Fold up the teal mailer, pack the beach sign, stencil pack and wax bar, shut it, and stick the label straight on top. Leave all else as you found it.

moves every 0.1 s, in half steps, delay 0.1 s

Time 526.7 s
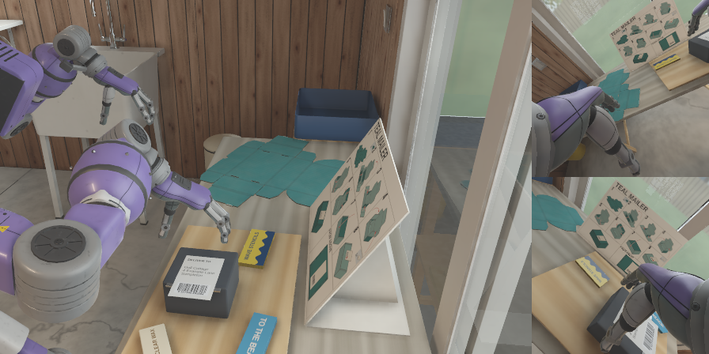C528 R465628435500600500600500508096t515488623i521606624m504606625r487607622e439589357 L410607528500600500400500492096t515512623i521394624m504394625r487393622e330606533

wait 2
B500502500
B501505499
B501508499
B502510498
B502512498
B502514497
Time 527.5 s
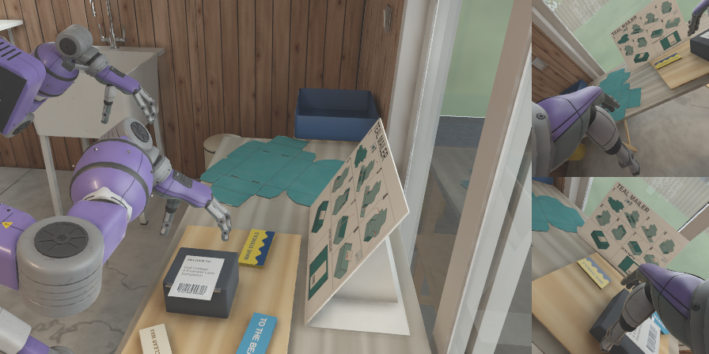C528 R466628437500600500600500508096t515488623i521606624m504606625r487607622e439589359 L410607531500600500400500492096t515512623i521394624m504394625r487393622e330606536

B503517497
B503519497
B504521497
B504523496
B504525495
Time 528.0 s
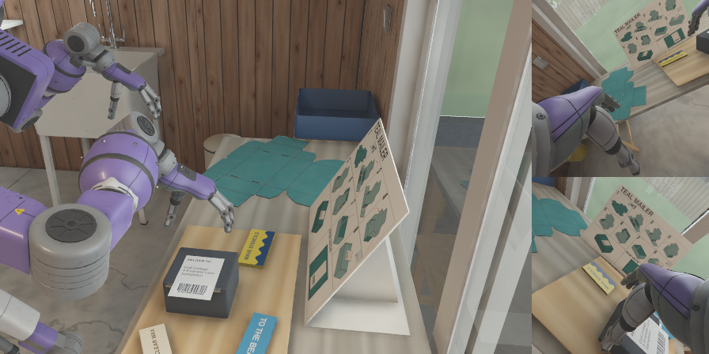C528 R467628445500600500600500507096t515488623i521606624m504606625r487607622e439589367 L412607539500600500400500493096t515512623i521394624m504394625r487393622e332606545

B504527495
B505530495
B505531495
B505533495
B505534494
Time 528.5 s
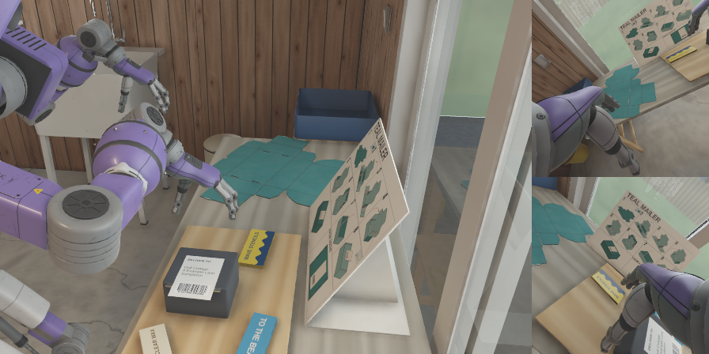C528 R468628457500600500600500505096t515488623i521606624m504606625r487607622e440589380 L416607552500600500400500495096t515512623i521394624m504394625r487393622e336606560

B506536494
B507537493
B507537494
B506538493
B506541493
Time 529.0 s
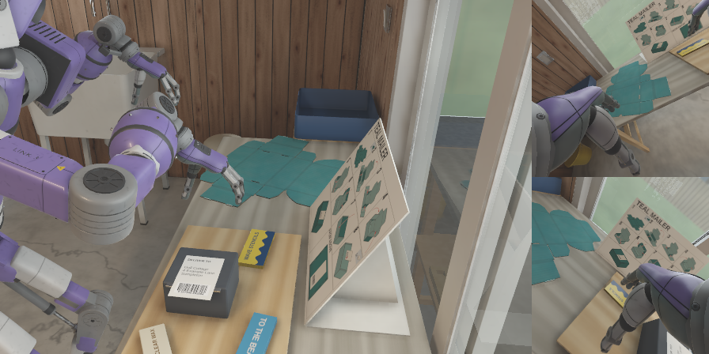C528 R471628473500600500600500503096t515488623i521606624m504606625r487607622e440589396 L420607569500600500400500497096t515512623i521394624m504394625r487393622e341606578

B507541493
B507541493
B507542493
B507542493
B507543493
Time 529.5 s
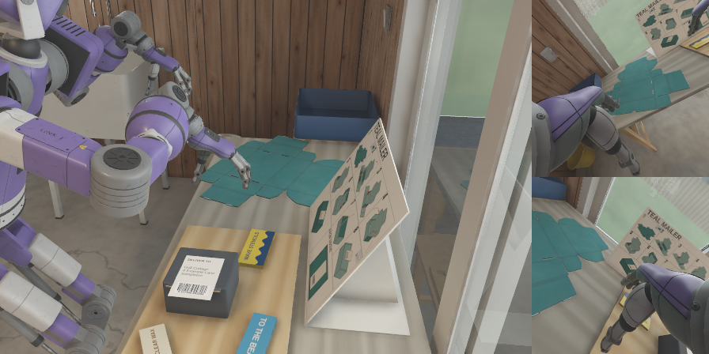C528 R474628491500600500600500500096t515488623i521606624m504606625r487607622e442589415 L426607588500600500400500500096t515512623i521394624m504394625r487393622e346606600

B507543492
B507543492
B507542493
B507542493
B507542493
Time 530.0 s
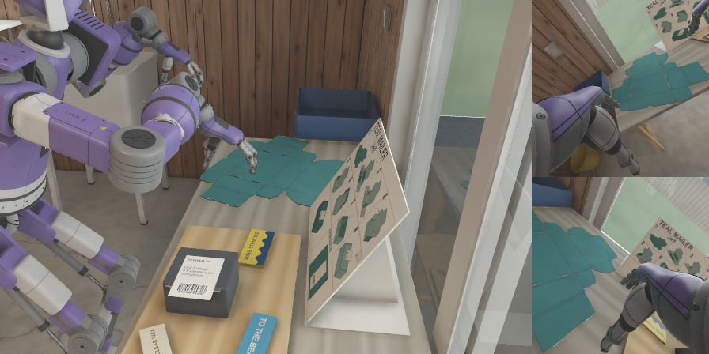C528 R477628510500600500600500498096t515488623i521606624m504606625r487607622e443589435 L432607609500600500400500503096t515512623i521394624m504394625r487393622e353606622

B507541493
B507541493
B507540493
B507539493
B506537494
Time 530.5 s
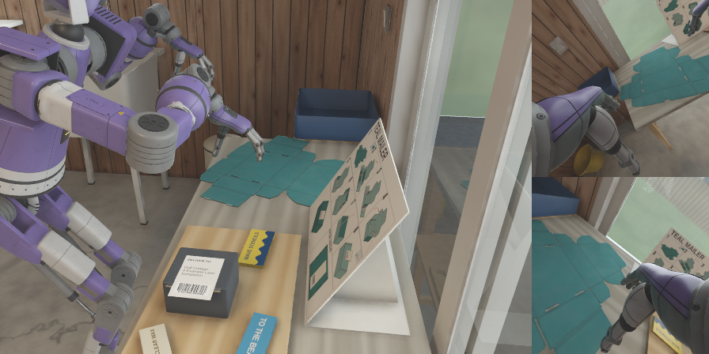C528 R482628527500600500600500495096t515488623i521606624m504606625r487607622e446589454 L439607628500600500400500505096t515512623i521394624m504394625r487393622e360606643

B506536494
B506536494
B506534494
B505532494
B505530495
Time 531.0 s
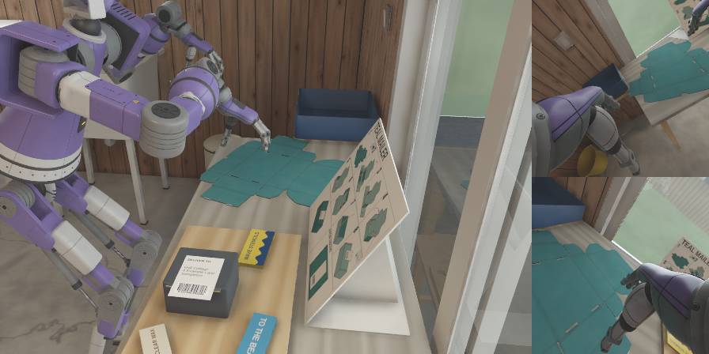C528 R486628543500600500600500493096t515488623i521606624m504606625r487607622e448589470 L445607645500600500400500507096t515512623i521394624m504394625r487393622e367606661

B505529495
B504527496
B504525496
B504523496
B504521496
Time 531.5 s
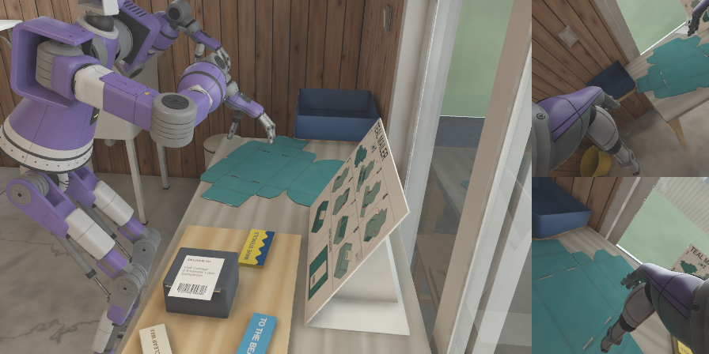C528 R489628556500600500600500491096t515488623i521606624m504606625r487607622e450589483 L450607657500600500400500509096t515512623i521394624m504394625r487393622e372606676

B503519496
B502516497
B502514498
B502512498
B502509498
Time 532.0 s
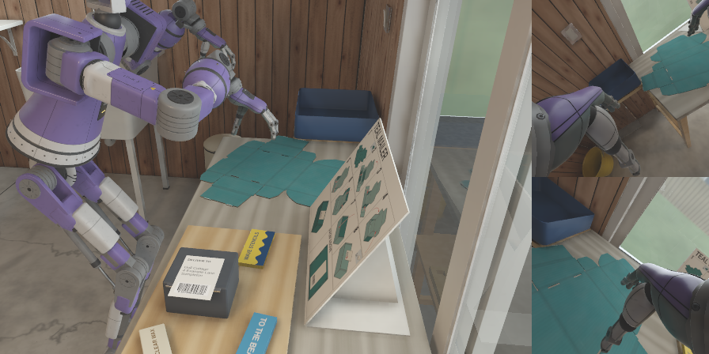C528 R491628563500600500600500490096t515488623i521606624m504606625r487607622e452589491 L453607665500600500401500510096t515512623i521394624m504394625r487393622e376606685

B501507499
hold
B500502500
hold
hold
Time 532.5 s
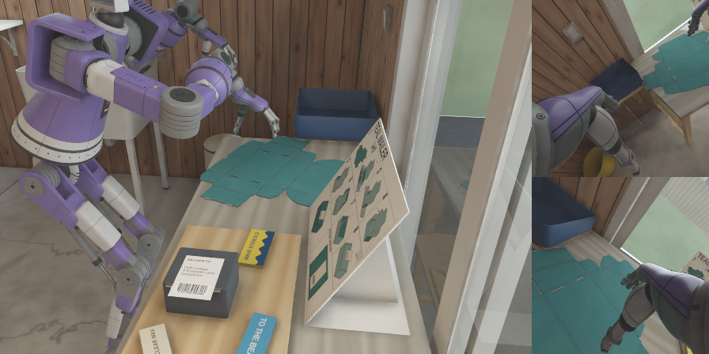C528 R492628566500600500599500490096t515488623i521606624m504606625r487607622e452589494 L455607668500600500401500510096t515512623i521394624m504394625r487393622e377606688

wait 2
R500498500
L500498500
Re503506500 Le507504504
Re507512502 Le510508507
Re508516500 Le514512509
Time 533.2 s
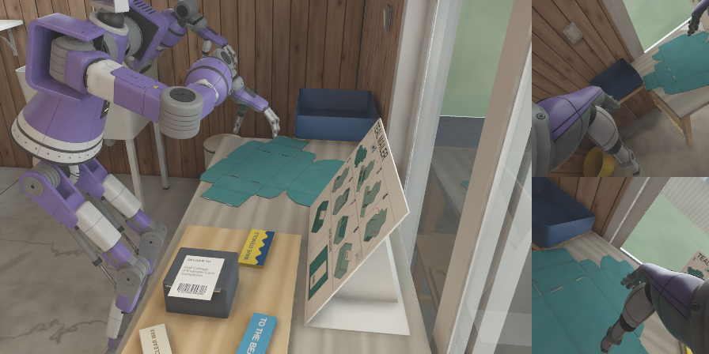C528 R492628566500600500599500490096t515488623i521606624m504606625r487607622e452589494 L455606668500600500401500510096t515512623i521394624m504394625r487393622e377607688

R500496500e510514502 Le517512512
R500496500e511518503 L500498500e518512513
Re511522503 Le520514515
Re511522503 Le522514515
Re513522504 Le524514513
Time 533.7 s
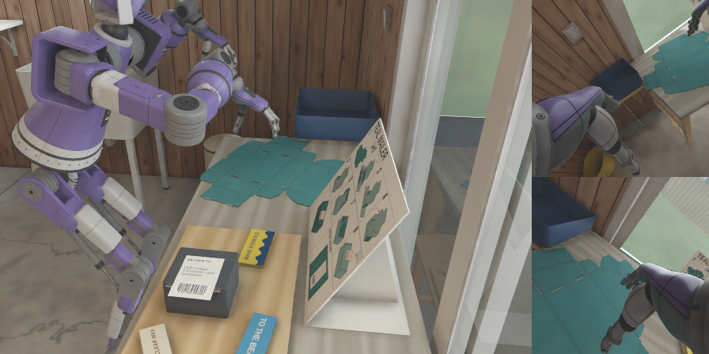C528 R492628566500600500599500490096t515488623i521606624m504606625r487607622e455594494 L455606668500600500401500510096t515512623i521394624m504394625r487393622e381610691

Re513522504 Le524514513
Re513520504 Le524512513
R500500500e513522504 Le524514513
Re513522504 Le524512513
Re513524507 Le525514512
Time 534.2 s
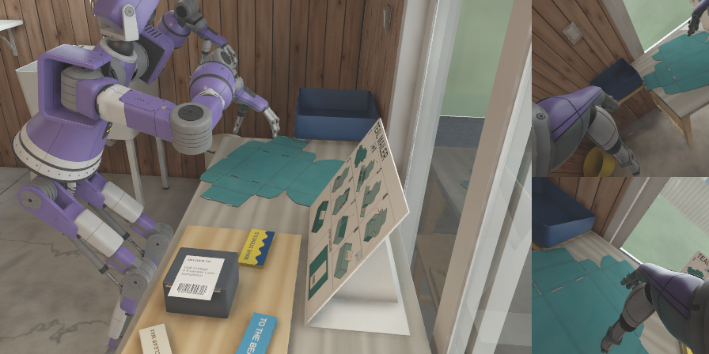C528 R492628566500600500599500490096t515488623i521606624m504606625r487607622e458599495 L455606668500600500401500510096t515512623i521394624m504394625r487393622e387614694

Re513522507 Le524512510
Re513520507 Le522512509
R500502500e511520506 Le522512509
Re511518506 Le523512506
Re510514504 L500502500e520510506
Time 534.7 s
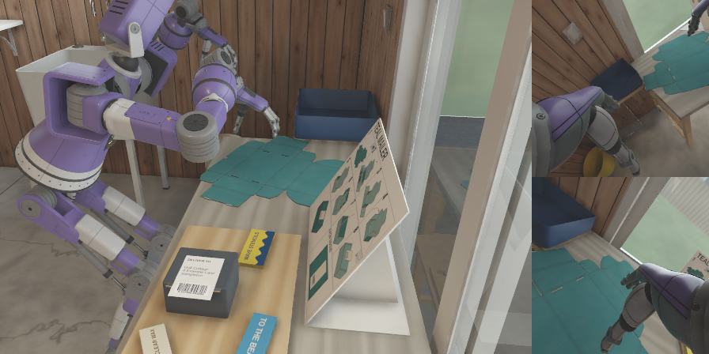C528 R492628566500600500599500490096t515488623i521606624m504606625r487607622e461605497 L455606668500600500401500510096t515512623i521394624m504394625r487393622e393617696

Re510512504 Le515508505
R500502500 L500502500
Re504508501 Le507504502
hold
hold
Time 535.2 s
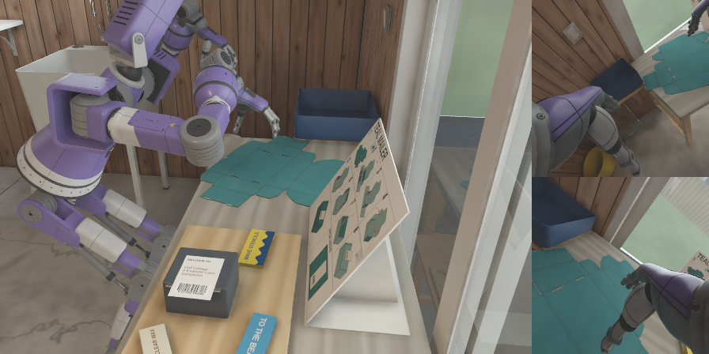C528 R492628566500600500599500490096t515488623i521606624m504606625r487607622e463608498 L455606668500600500401500510096t515512623i521394624m504394625r487393622e397618698

hold
hold
hold
L501502499
L503504497
L506504497497502500500
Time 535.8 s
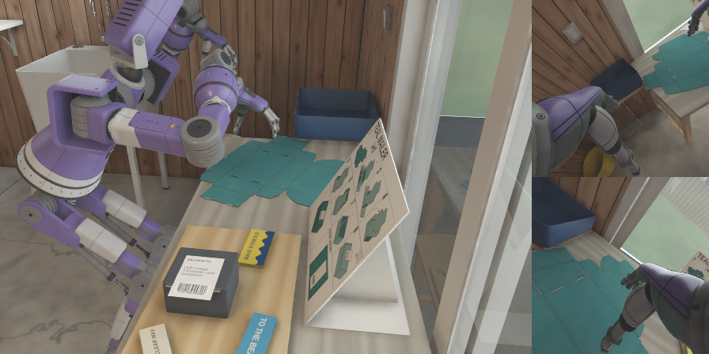C528 R492628566500600500599500490096t515488623i521606624m504606625r487607622e463608498 L455607668500600500401500510096t515512623i521394624m504394625r487393622e397619698

L509506497494502500500e509506497
L511508495493502501500e510512499
L514510492493502501500e514514497
L519512488492504500500e516512496
L520512486489504500500e516516496
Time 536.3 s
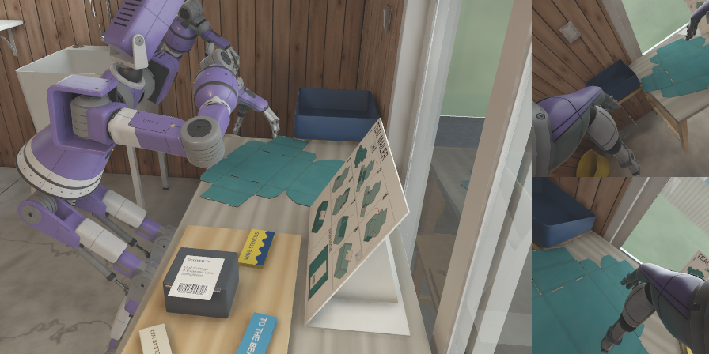C528 R492628566500600500599500490096t515488623i521606624m504606625r487607622e463608498 L458608666499600495401500512096t515512623i521394624m504394625r487393622e399620697

L523514483489504500500e520518495
L526514481489506500500e524518493
L529514475487508501500e527518493
L530514471487508501500e530516494
L535514467487510501500e534518492
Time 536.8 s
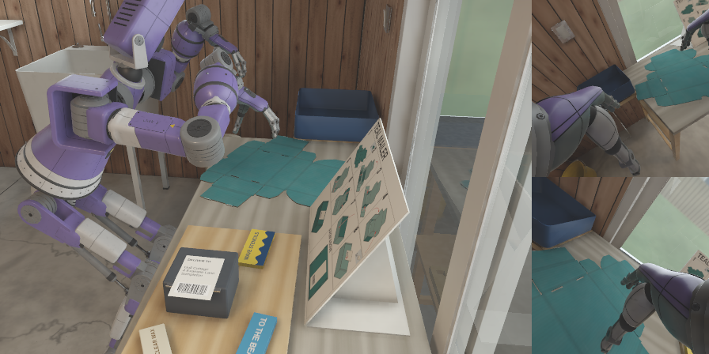C528 R492628566500600500599500490096t515488623i521606624m504606625r487607622e463608498 L464612661498599485402501518096t515512623i521394624m504394625r487393622e405625696

L536514463487510501500e540518489
L538512458487510501500e541516488
L539510454487512501500e544514488
L539510448490514501500e544510488
L539508443490514501500e550508485
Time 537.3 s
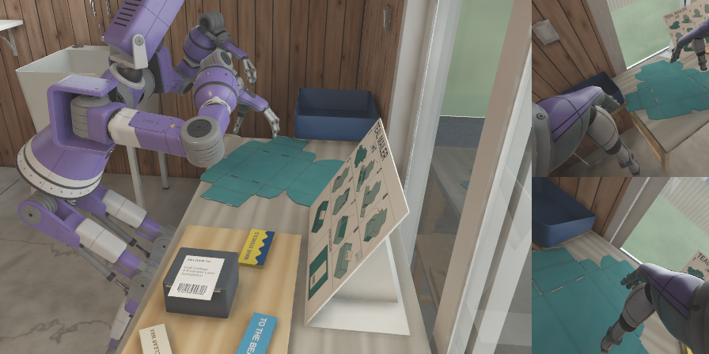C528 R492628566500600500599500490096t515488623i521606624m504606625r487607622e463608498 L473615650494597474404501527096t515512623i521394624m504394625r487393622e415628694

L538504441492512500500e553506483
L537502437493514501500e558502480
L535502433496514501500e558496480
L534500431497514500500e556490480
L530498433500514500500e553484480
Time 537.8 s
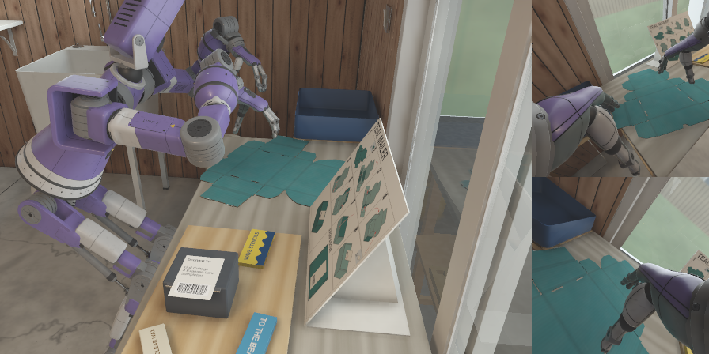C528 R492628566500600500599500490096t515488623i521606624m504606625r487607622e463608498 L483616633489595471408501539096t515512623i521394624m504394625r487393622e428628689

L525496434503514500500e551478481
L523496431504512499500e550474480
L520498434507512499500e546470481
L518498441507510499500e541466482
L517498445510510499500e540462481
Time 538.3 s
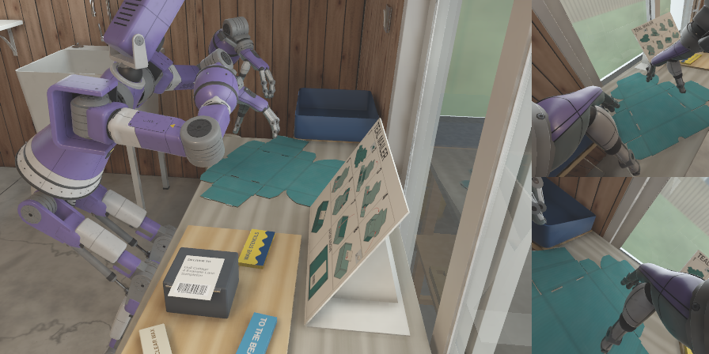C528 R492628566500600500599500490096t515488623i521606624m504606625r487607622e463608498 L489615617486596477413499550096t515512623i521394624m504394625r487393622e442622684

L514498451511508497500e533460485
L512500455511506497500e527458488
L511502459511504497500e524456488
L512500466513504496500e520456489
L510502473513502496500e516460490
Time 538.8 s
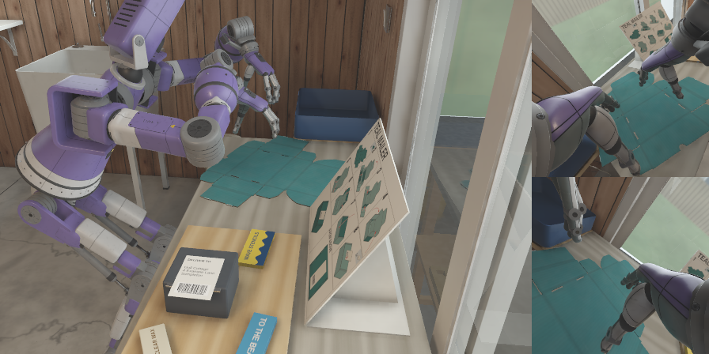C528 R492628566500600500599500490096t515488623i521606624m504606625r487607622e463608498 L492615605486598488416495554096t515512623i521394624m504394625r487393622e451611680

L509502478513502496500e513460490
L507502482513500496500e512460489
L507502487510500496500e506468494
L509504492510500496500e504472496
L509502495509498497500e504470493
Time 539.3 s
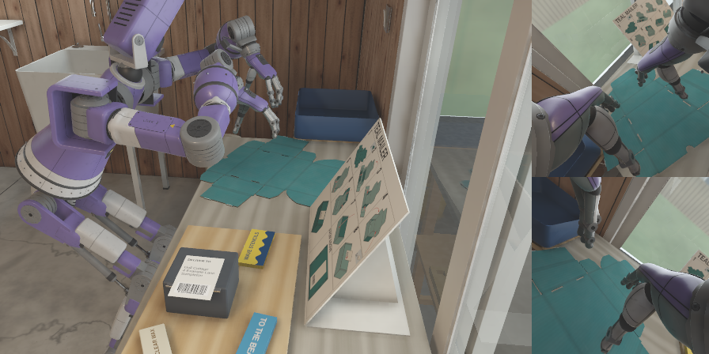C528 R492629566500600500599500490096t515488623i521606624m504606625r487607622e463608498 L494616601489599499416491554096t515512623i521394624m504394625r487393622e454601677

L506500494509498497500e503472494
L504500496506498497500e501480496
L504502499504500499500e501486496
hold
L501500501501500499500
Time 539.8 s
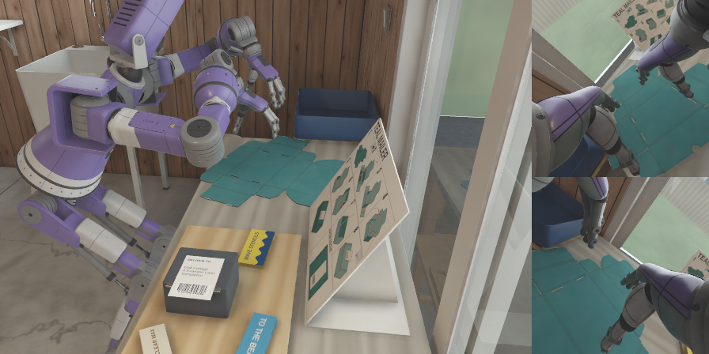C528 R492628566500600500599500490096t515488623i521606624m504606625r487607622e463608498 L496616600491599505416489553096t515512623i521394624m504394625r487393622e455595676

hold
L500500500
hold
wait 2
Li498500500m500512501r500507501
Li496500500m500543488r500533498
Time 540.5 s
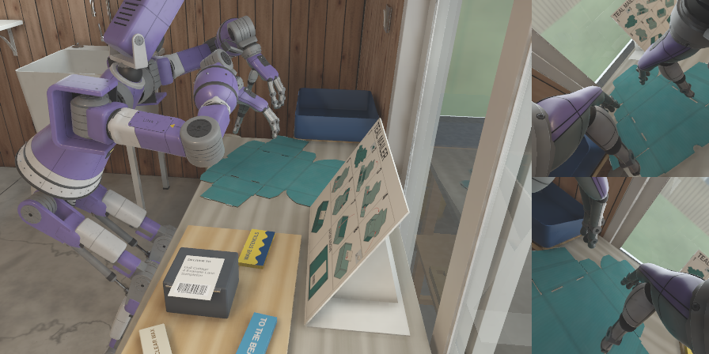C528 R492628566500600500599500490096t515488623i521606624m504606625r487607622e463608498 L496616600491599505416490553096t515512623i521394624m504394625r487393622e455595676

Li495500500m501558464r502561474
Lm502541455r502553453
Li498500500m502517468r504526452
Lm501504487r501506475
Lm500502493
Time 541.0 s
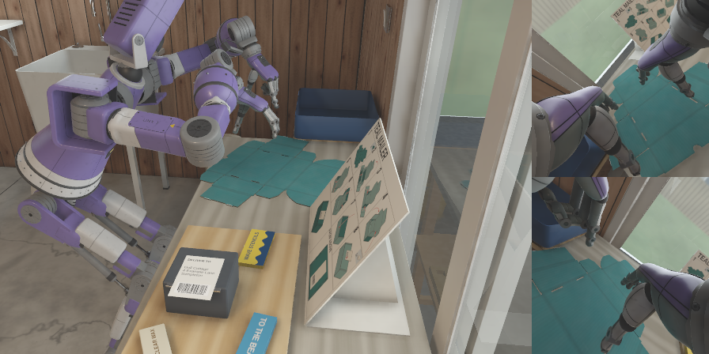C528 R492628566500600500599500490096t515488623i521606624m504606625r487607622e463608498 L496616600491599505416490553072t515512623i515395624m506456580r490459573e455595676

Lr500500495
Rm500499500 Lm500500497
Ri498500500m500488501r500494501
Ri496500500m500457488r500467498
Ri495500500m502443464r502439474
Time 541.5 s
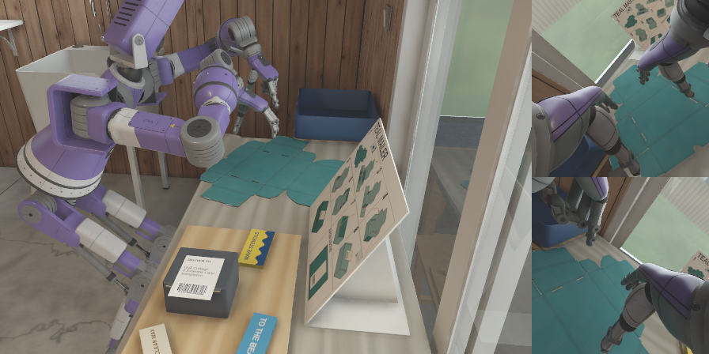C528 R492628566500600500599500490096t515488623i520606624m504597626r487601622e463608498 L496616600491599505416490553072t515512623i515394624m506457574r490460566e455595676

Rm502459455r502447453
Ri498500500m502483468r504474452
Rr501494475
Rm500498493
Rr500500495
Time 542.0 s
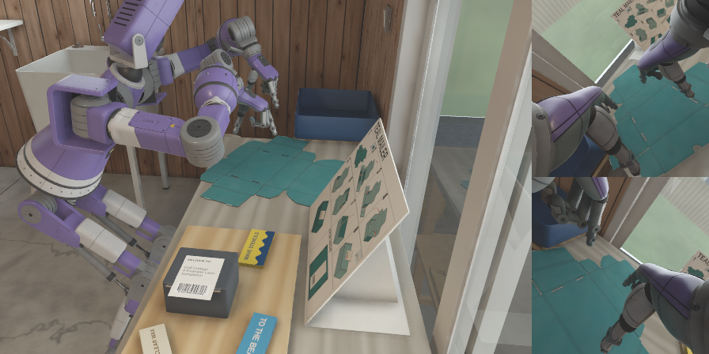C528 R492628566500600500599500490072t515488623i515605624m506544578r490540570e463608498 L496616600491599505416490553072t515512623i515394624m506457574r490460566e455595676

R502502487500496500500m500500497e493494481 L510506499
R506506463500488503500e480482450 L530518496
R511512434499480504500e459472412 L554534490
R516518407500472506500e438490390 L577546485
R518520389500466508500e423510385 L592556483
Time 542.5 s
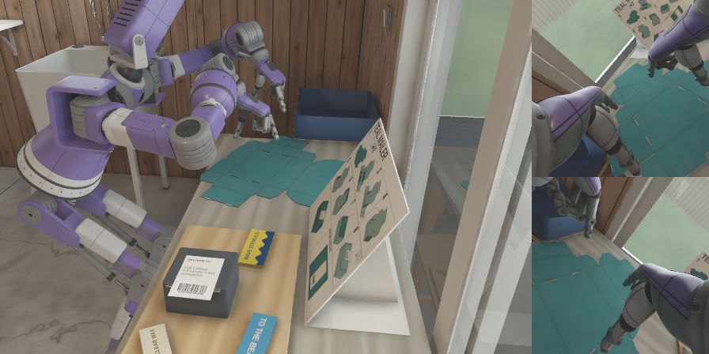C528 R494630557498600499600502500072t515488623i515606624m506543574r490540566e459605489 L504621599491599505416490553072t515512623i515394624m506457574r490460566e457596674

R519524382500464508500 L596564485
R519532384500466508500 L592572486
R518552394498468507500 L579582487
R514562414500472506500 L562584490e519532471
R511562434499478504500 L545576492e512524480
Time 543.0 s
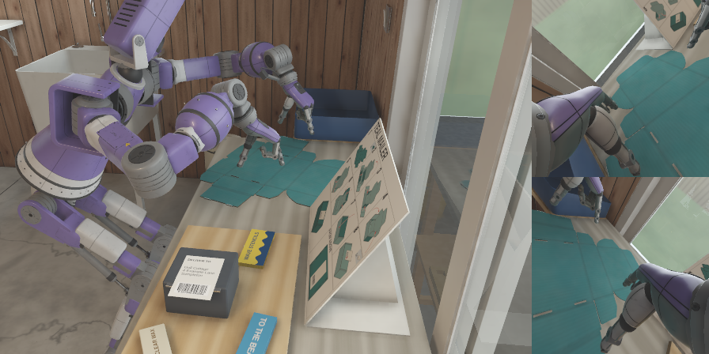C528 R498639528492600497595509529072t515488623i515606624m506543574r490540566e439610465 L526638596490599506416489553072t515512623i515394624m506457574r490460566e465604664

R506544458500486503500 L528550495
R503522480 L513526499
hold
L500500500500500500500
hold
hold
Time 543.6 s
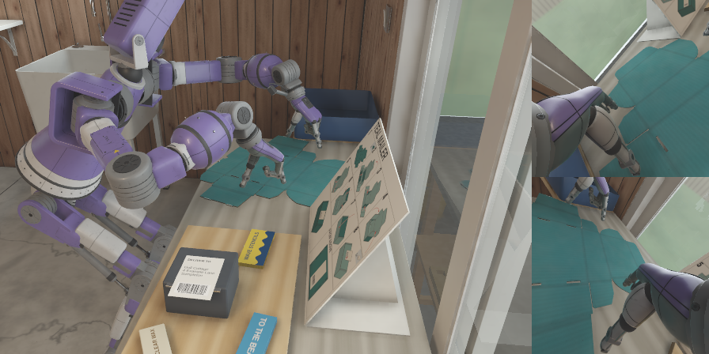C528 R499647521490599496592510537072t515488623i515606624m506543574r490540566e432613460 L531648595491599506416489553072t515512623i515394624m506457574r490460566e467608661

R499528501 L500524500
R499552501 L500548500500502500500
R499556501 L500554500500502500500
R501536504499500499500 L499536499
R500522503 L497522497
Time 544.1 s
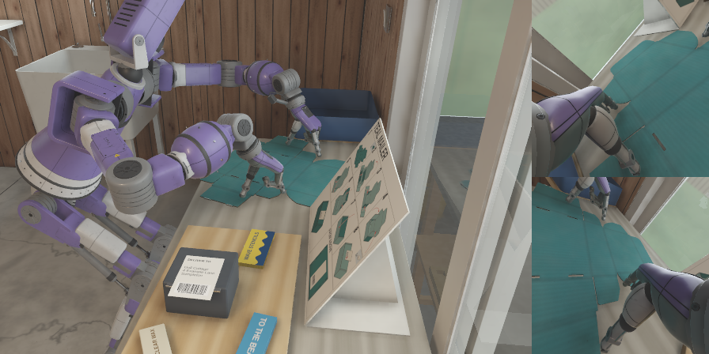C528 R499656521490599496592511537072t515488623i515606624m506544574r490540566e431617460 L531656595491599506416489554072t515512623i515394624m506457574r490460566e466611661

R500516503 L499514499
R500512500 L500512500
R500512500 L500512500
L501512501
hold
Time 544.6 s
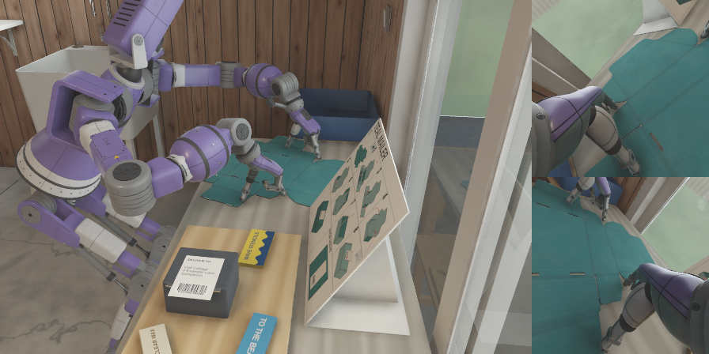C528 R499658522492600496593509537072t515488623i514606623m506544574r490540566e430618460 L531657594492600505416491554072t515512623i515394624m506457574r490460566e466613662

hold
R501510499
Ri501499500 L500510500i501500500
R501506504i502499500 L494506494503502503500
R501502513 L490502490
R502502520 L486502486501504504500
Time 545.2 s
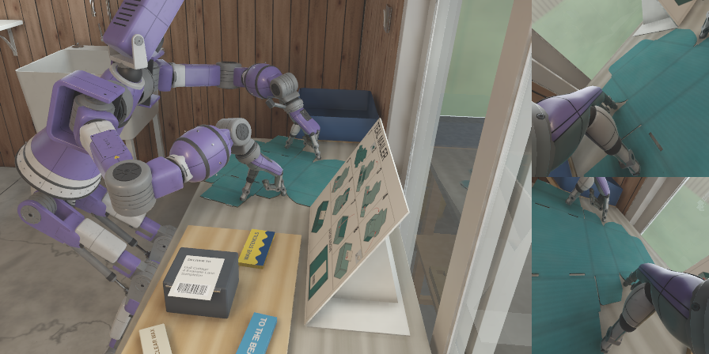C528 R499657522492600496593508537072t515488623i514606623m506544574r490540566e430618460 L530658594493600505416491554073t515512623i515393623m506457574r490460566e466613662

R502504520 L485502487501504504500
R503504511 L476502492
R503504503 L466502499501502501500i501502501
R501504496 L453504506
R502504490i501499500 L443504507i502504501
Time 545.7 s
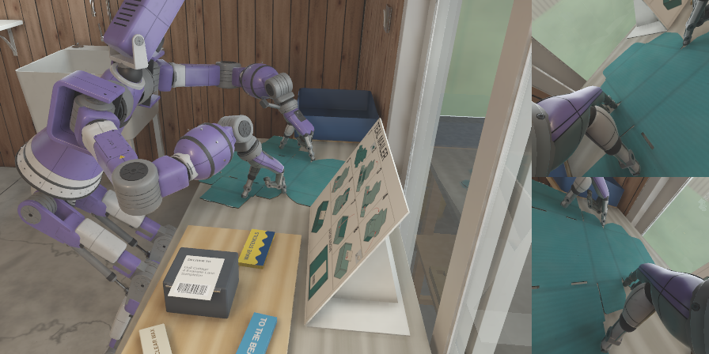C528 R500657525492600496593509537071t515488623i515605623m506544574r490540566e433619461 L524657592492600506417490556073t515512623i514392623m506457574r490460566e465613663

R502504487i501498501 L438502507e477494533
R502506487i501496501 L438502504i503504502
R500506489i500494502 L446504502
R499506490i499493502 L460504502
R500504489i499492502 L480504505
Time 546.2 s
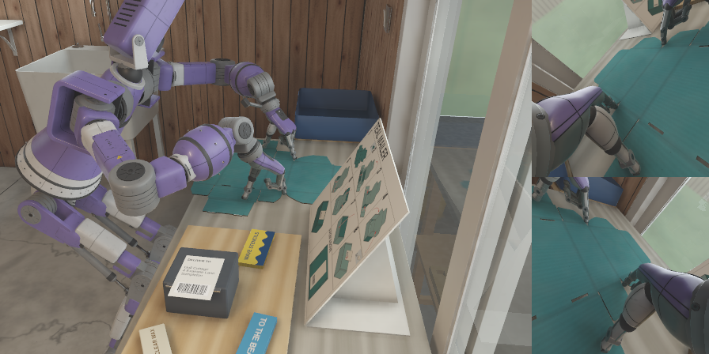C528 R500657523492600496592509537071t515488623i517604624m506544574r490540566e432619461 L510657594493600506417491556072t515512623i515394624m506457574r490460566e459613671

R502502484i499491502 L496500510
R503490483i499490502 L503488511
R502478484i499491502 L505476511i499503501
R502468490i499496501 L505466509i499501500
R502468493i500509499 L503466506i499498499
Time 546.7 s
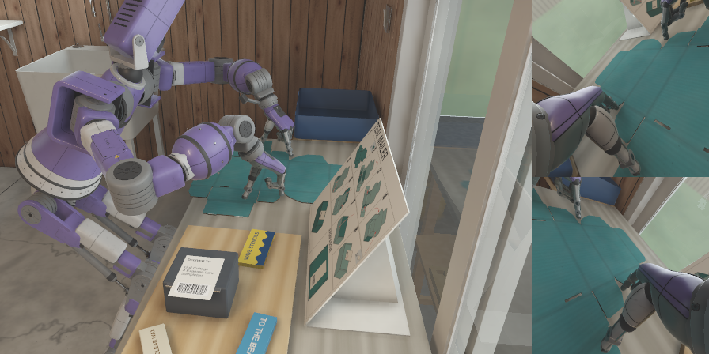C528 R501654519491600496592510537065t515488623i516593626m506544574r490540566e431617460 L509654596492599506418490556071t515512623i517397625m506457574r490460566e458612673

R501480499i500512498 L501480504i499497499
R501492499i500510498 L501494501
hold
hold
R501482501500498500500t500502501i500493502 L501480499500502500500t500498501i500503501
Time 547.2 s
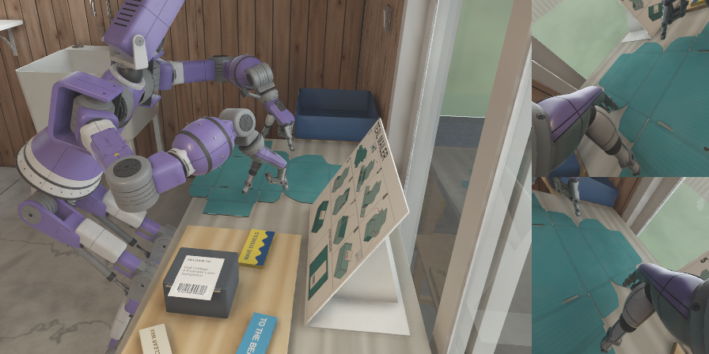C528 R501651519491599496592510537071t515488623i515605624m506544574r490540566e431616460 L510651597492599506418490556072t515512623i515395624m506457574r490460566e458610673

R504468501500496500500t500508502i500487502 L506466497500506500500t500492501i500508501
R516474502503486497500t500511501i500484497 L517474492500518500500t500488501i500511501
R525494500506474497500t500513501i500489494 L527498488501530501500t500487501i500512498
R534508501506466497500t500509500i500490487 L533510485501536501500i500513490e519500476
R535512502504466496500i501491486 L534514484500536500500i500513483e519500476
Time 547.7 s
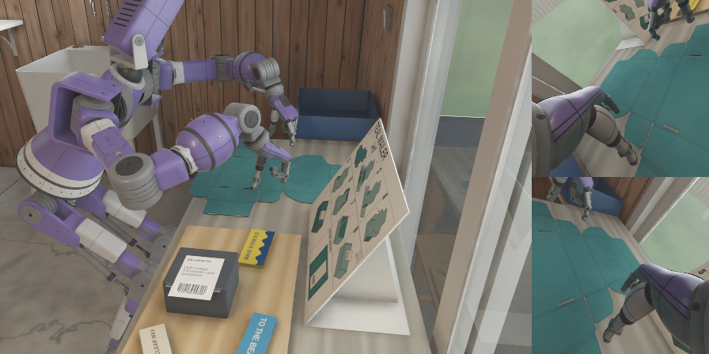C528 R504647519492600497587508549048t515502626i515586620m506544574r490540566e433615461 L513647595492599508427489567050t515498627i516410624m506457574r490460566e460609671

R535514502504466496500t500501497i500497492 L534514487500536500500t500499497i501509486
R534514501504466496500t500505492i500498495 L533516485500538500500t500495493i500503493
R534514503506466494500t501511484 L533514485501538499500t500489485i500501498
R532514502506466494500t501512491i500497499 L533516485501538499500t501488488i500501499
R532514502504468496500t500510501i501491497m500500497r500500498 L533516485503536500500t500489500i501508498m500500498r500500499
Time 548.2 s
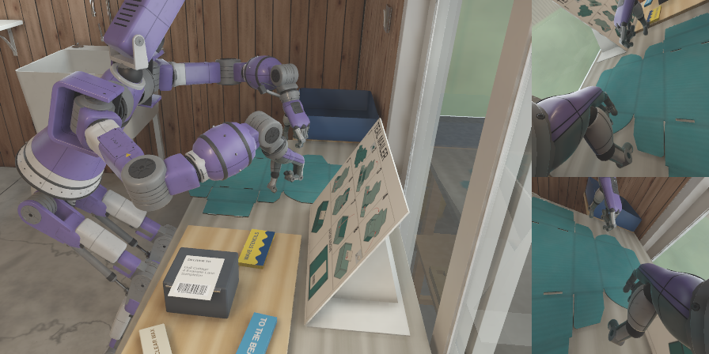C528 R513650520497600500568503573033t516513613i516578608m506544574r490540566e438618465 L522650591495599511453488588033t516487614i516422608m506457574r490460566e465610663

R534512501504468496500t499498500i500501500m501500500r500500501 L533516485501536501500t499503501i500499500m500499500r500500501
R535514502504466496500t499498497i500501500m500500501r500500501e533500532 L534516487501536501500t499502497i500499500m500500501r500500501
R535514502504466496500t500498493i499505501 L534516487501536499500t500494494i501504499m500500499r500500498
R534514501504466496500 L533514485501536499500t500502497i500499501m500501500r500500499
R534514501504466496500t500501496 L533514485501538499500t500502499i500499500
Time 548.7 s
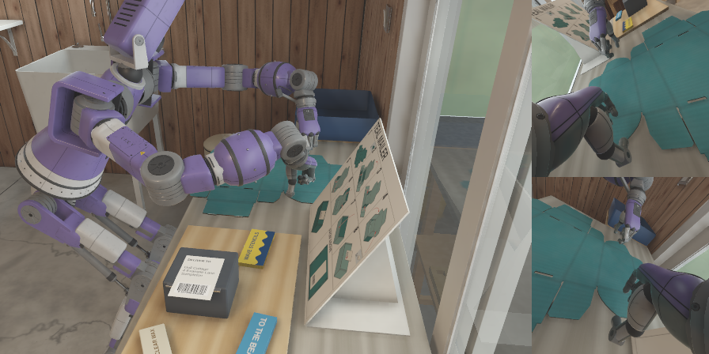C528 R522653521499600503544497590030t516516610i516577607m506544574r490540566e445619472 L531654588498599513483487598024t515481610i517427606m506456573r490460565e472612650

R534514501504466496500 L536514485503538500500t501503497i499495501m500500501r500500502
R532514502504470496500t500500499 L530516488503534500500r500500501
R521520502503480497500 L517522492500522500500t500500498
R507528502 L507528499
R500530500 L503530509
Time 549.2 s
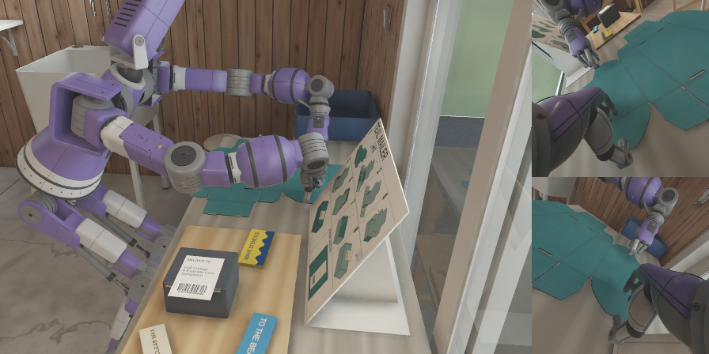C528 R530658521501600508521492597030t516516607i516578607m506544574r490540566e455619485 L537659585501599513510487599030t516484607i516422608m506457574r490460566e477611632

R500524503 L501526510
R501516507 L501528513i500500501
R503506511 L501530513
R503506514 L501530510
R504506516 L501530507i499500504
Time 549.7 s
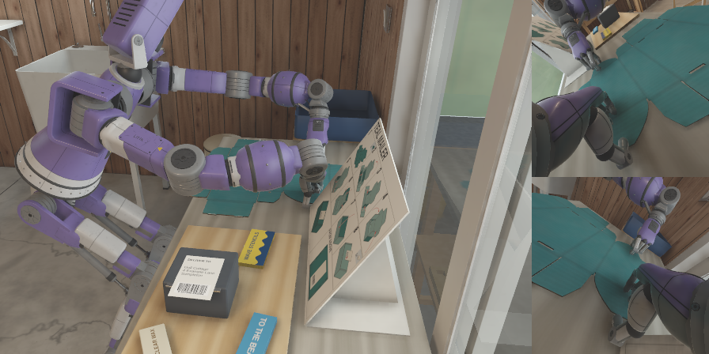C528 R529662522501600507521493597030t516516607i516578607m506544574r490540566e455621486 L538661585502599511510489599030t516484607i516422604m506457574r490460566e477614632

R505506514 Li499500505
R504506513 Li499500506
R504506510500500500500 Li499499506
Rt500502499 Li499498507
Li499497507
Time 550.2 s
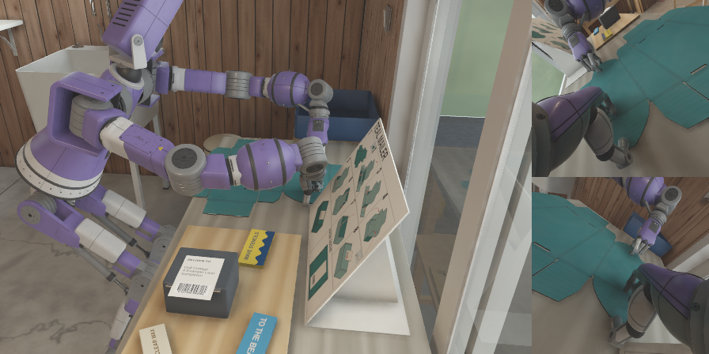C528 R530661524502600506522493597032t516514607i516578607m506544574r490540566e456621487 L538661584502599510510490599029t516484607i517424605m506457574r490460566e477614632

Rt500503499 Li499496507
R503506509
R503504511t500503499 Li498494506
R503504514t500504499 L501532513
R504500513 Li498493506
R504496513 Li498492506
R503490511t500504498 Li498491507
